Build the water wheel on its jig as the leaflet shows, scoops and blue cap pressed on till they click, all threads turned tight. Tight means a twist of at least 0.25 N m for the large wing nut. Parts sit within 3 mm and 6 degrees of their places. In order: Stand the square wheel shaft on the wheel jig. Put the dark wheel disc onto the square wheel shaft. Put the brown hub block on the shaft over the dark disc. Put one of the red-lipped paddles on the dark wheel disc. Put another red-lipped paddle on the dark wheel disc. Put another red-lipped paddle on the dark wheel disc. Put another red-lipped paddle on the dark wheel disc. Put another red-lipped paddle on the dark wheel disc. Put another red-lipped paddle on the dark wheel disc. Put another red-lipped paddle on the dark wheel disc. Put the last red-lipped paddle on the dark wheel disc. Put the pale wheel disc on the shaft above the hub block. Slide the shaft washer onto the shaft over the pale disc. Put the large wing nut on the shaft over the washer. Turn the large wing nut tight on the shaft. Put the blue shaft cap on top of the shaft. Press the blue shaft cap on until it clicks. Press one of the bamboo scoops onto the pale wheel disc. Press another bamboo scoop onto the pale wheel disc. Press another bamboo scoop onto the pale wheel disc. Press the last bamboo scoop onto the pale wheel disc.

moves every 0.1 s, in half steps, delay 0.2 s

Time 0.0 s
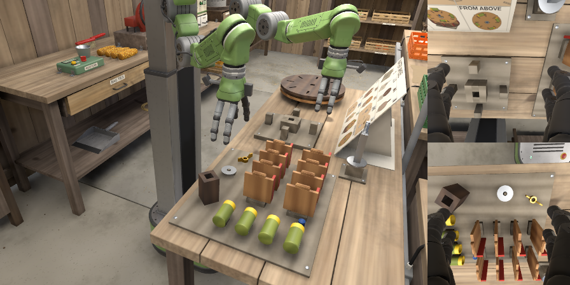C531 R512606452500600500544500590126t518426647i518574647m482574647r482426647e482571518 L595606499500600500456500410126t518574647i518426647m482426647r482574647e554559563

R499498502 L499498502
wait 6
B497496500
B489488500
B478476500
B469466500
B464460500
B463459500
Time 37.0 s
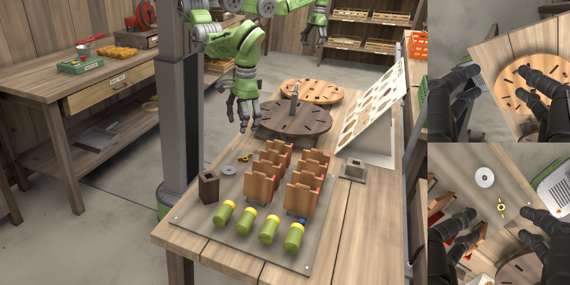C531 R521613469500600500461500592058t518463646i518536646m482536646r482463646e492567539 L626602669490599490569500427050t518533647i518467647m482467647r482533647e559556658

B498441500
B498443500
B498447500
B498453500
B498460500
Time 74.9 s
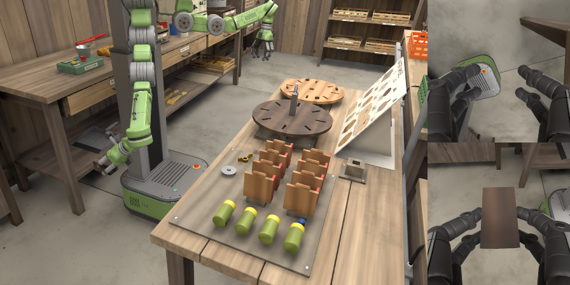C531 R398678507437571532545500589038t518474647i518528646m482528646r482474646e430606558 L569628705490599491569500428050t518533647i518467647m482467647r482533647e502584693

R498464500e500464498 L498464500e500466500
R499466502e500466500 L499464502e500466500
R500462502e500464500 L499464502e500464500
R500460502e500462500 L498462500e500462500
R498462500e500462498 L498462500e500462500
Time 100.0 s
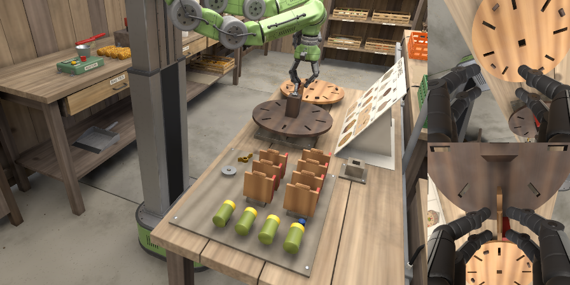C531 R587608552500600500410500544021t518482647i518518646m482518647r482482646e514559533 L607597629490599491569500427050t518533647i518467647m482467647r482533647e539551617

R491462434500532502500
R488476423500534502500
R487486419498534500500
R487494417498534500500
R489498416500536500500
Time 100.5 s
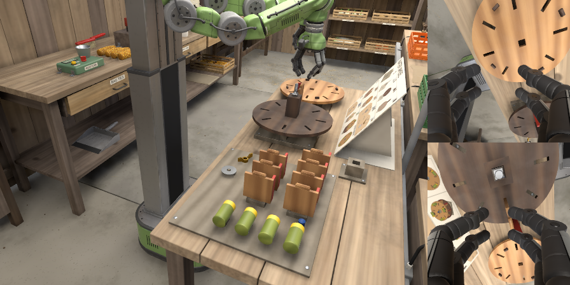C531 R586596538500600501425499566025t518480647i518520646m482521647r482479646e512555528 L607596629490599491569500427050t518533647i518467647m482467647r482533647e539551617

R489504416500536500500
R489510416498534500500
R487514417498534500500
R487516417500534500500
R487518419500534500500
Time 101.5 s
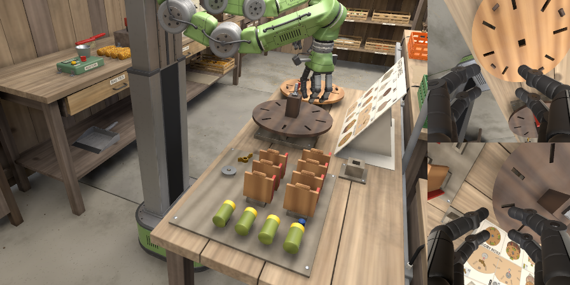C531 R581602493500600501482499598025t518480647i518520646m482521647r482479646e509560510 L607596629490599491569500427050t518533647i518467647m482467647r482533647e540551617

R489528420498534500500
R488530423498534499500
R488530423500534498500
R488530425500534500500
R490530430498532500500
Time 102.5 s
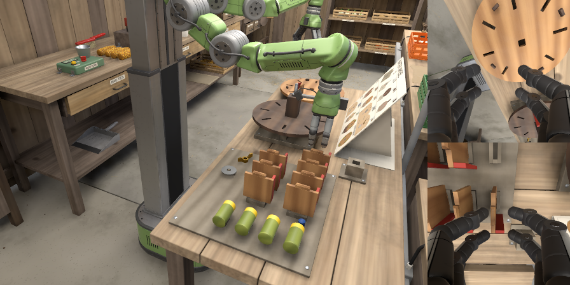C531 R577617454500600500541500591025t518480647i518520646m482521647r482479646e511562493 L607596629490599491569500427050t518533647i518467647m482467647r482533647e539551617

R498498500498500500500
hold
hold
hold
hold
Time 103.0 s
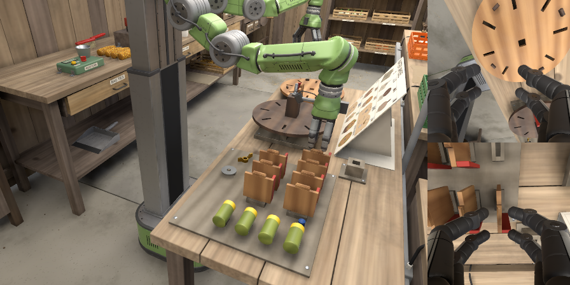C531 R577618452500600500545500589025t518480647i518520646m482521647r482479646e511562492 L607596629490599491569500427050t518533647i518467647m482467647r482533647e539551617

R496514501t500504500i500496500m500496500r500505500
R496532501t500508498i500490497m500488496r500511497
R496542501t500501500i500499500m500498500r500501500
R498544500t500503499i500496499m500495499r500504499
R498542500t500511496i500485494m500485494r500515494
R498534500t500501500i500499500m500498500r500502500
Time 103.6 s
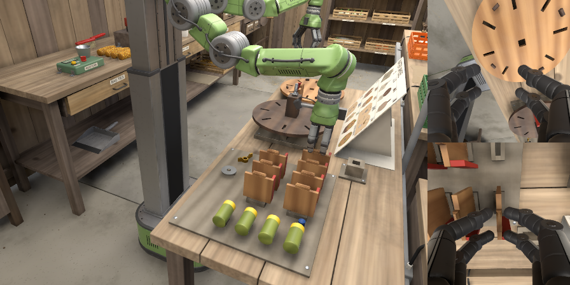C531 R577624452500600500544500590014t518485646i518515645m482514645r482485645e511563492 L607596629490599491569500427050t518533647i518467647m482467647r482533647e539551617

R496520501t500495502i500506503m500506502r500495502
Rt500494503i500508504m500509503r500493503
Rt500497501m500506502
Rt500502500i500498500m500498500r500501500
Rt500506500i500494500m500495500r500505500
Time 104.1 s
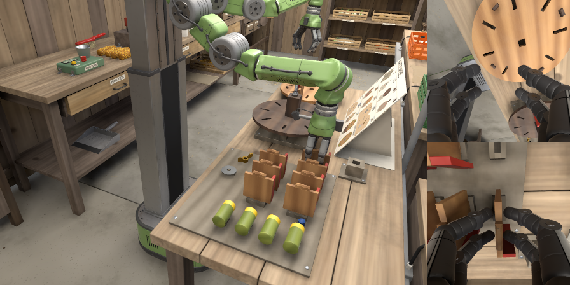C531 R577632452500600500545500590016t518484646i518516646m482515646r482485646e511564493 L607596629490599491569500427050t518533647i518467647m482467647r482533647e539551617

Rm500495500
Rt500505500i500494500m500495500r500505500
Rt500506500i500494500m500495500r500505500
Rt500501500i500499500m500495500r500505500
Rt500506497i500490495m500491496r500509496
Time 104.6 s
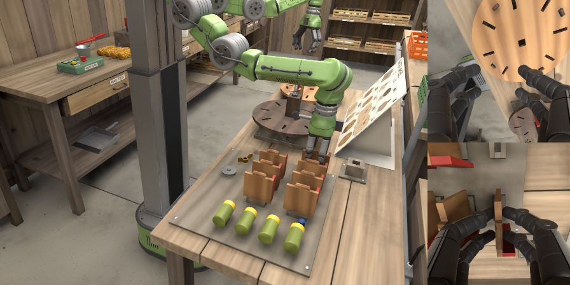C531 R577632452500600499545500590007t518489647i518512647m482512647r482488647e510564493 L607596629490599491569500427050t518533647i518467647m482467647r482533647e539551617

Rt500519489i500471483m500474485r500526485
Rt500530481i500459470m500460471r500539471
Rt500532478i500456466m500457467r500542467
Rm500458467
Rt500531479
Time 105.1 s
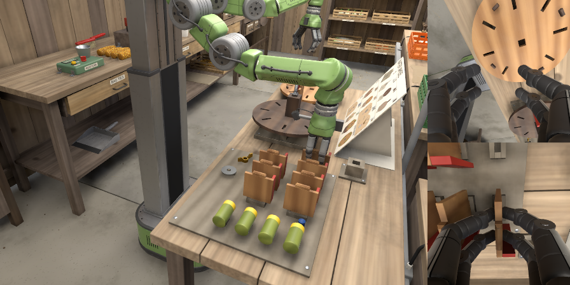C531 R577632452500600499545500590002t518492646i518509646m482509646r482491646e510564493 L607596629490599491569500427050t518533647i518467647m482467647r482533647e539551617

Rr500541469
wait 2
R498490500
R498482500
R498480500
R496480501
R497474503500498500500
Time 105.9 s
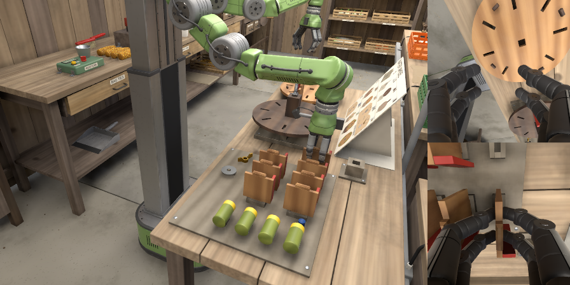C531 R577630452500600499544500590001t518492646i518509646m482509646r482492645e510564493 L607596629490599491569500427050t518533647i518467647m482467647r482533647e539551617

R500470510502494500500
R507462529500488500500
R512460553500482500500
R519460574500478500500
R525464589500476502500
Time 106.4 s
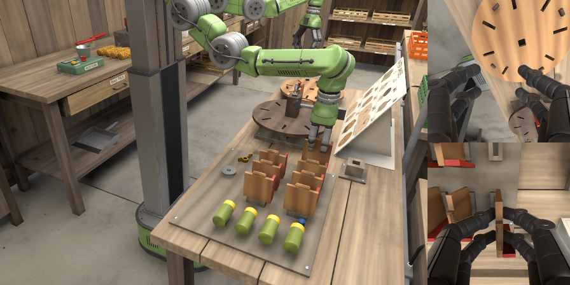C531 R578623455501600500540500592001t518492646i518509646m482509646r482492645e510564494 L607596629490599491569500427050t518533647i518467647m482467647r482533647e539551617

R526470594500476502500
R527476596502476500500
R525482599502474500500
R525484599500474500500
R525486599500476500500
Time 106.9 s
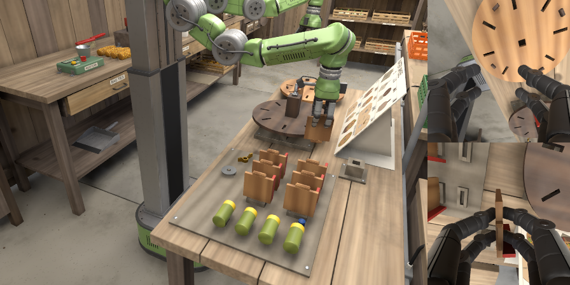C531 R585614481500600500517500599001t518492646i518509646m482509646r482492645e513564506 L607597629490599491569500427050t518533647i518467647m482467647r482533647e539551617

R525492597502476500500
R527494596502474500500
R527494598502474500500
R525498599502474500500
R525500597502476500500
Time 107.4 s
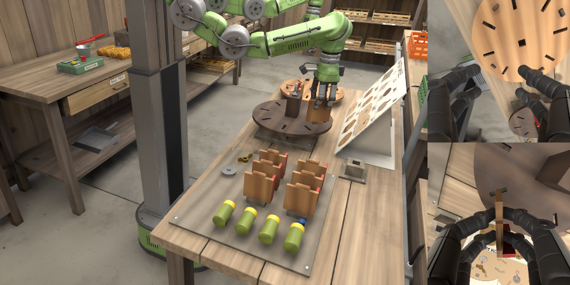C531 R592612505500600500495500600001t518492646i518509646m482509646r482492645e516562515 L607596629490599491569500427050t518533647i518467647m482467647r482533647e539551617

R522502591502478500500
R521502579500480498500
R514502560500484498500
R508502541502488500500
R503500520
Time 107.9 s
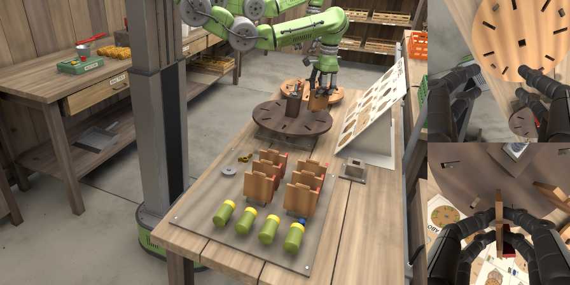C531 R599612531500600500473500596001t518492646i518509646m482509646r482492645e522558526 L607597629490599491569500427050t518533647i518467647m482467647r482533647e539551617

hold
hold
hold
hold
R498506499502498500500
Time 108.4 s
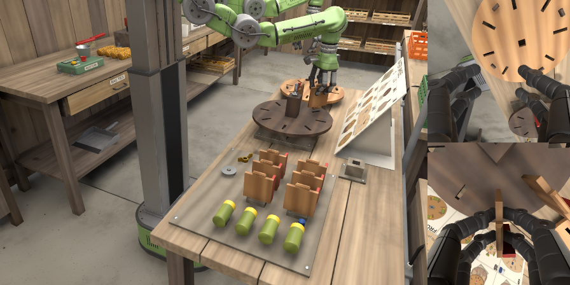C531 R601613537500600500468500595001t518492646i518509646m482509646r482492645e524557528 L607596629490599491569500427050t518533647i518467647m482467647r482533647e539551617

R498514499504496499500
R498516499
R498512499
R496508499
R496508501
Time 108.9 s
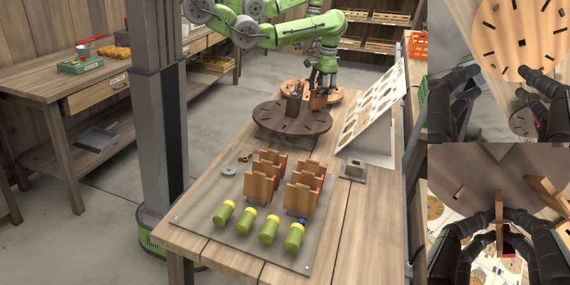C531 R601616537500600502467498594001t518492646i518509646m482509646r482492645e524558527 L607597629490599491569500427050t518533647i518467647m482467647r482533647e539551617

R496510501
R498510499
hold
Rt500530480m500458467
hold
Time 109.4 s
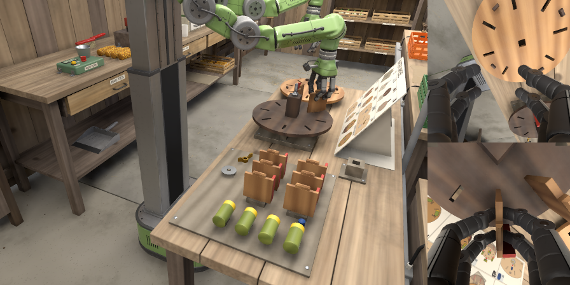C531 R601619537500600502467498594001t518492646i518509646m482509646r482492645e524558527 L607596629490599491569500427050t518533647i518467647m482467647r482533647e539551617

hold
Rt500516491i500475486m500476486r500523487
Rt500501500i500499500m500499500r500501500
Rt500499500i500501500m500501500r500499500
Rt500499500i500501500m500501500r500499500
Rt500499499i500501499m500501499r500499499
Rt500498499i500502499m500502499r500498499
Rt500494500i500506500m500506500r500494500
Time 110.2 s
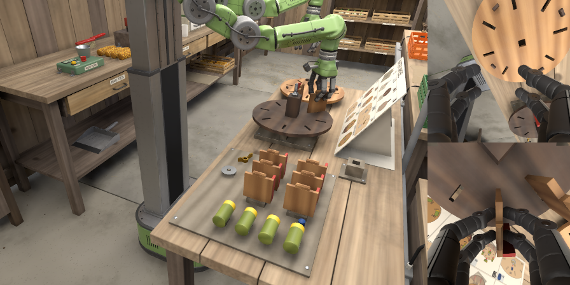C531 R601619537500600502467498594007t518489646i518512647m482512646r482489646e524558527 L607596629490599491569500427050t518533647i518467647m482467647r482533647e539551617

Rt500493501r500494501
Rt500496501
hold
R496490501
R496474501
R498460499
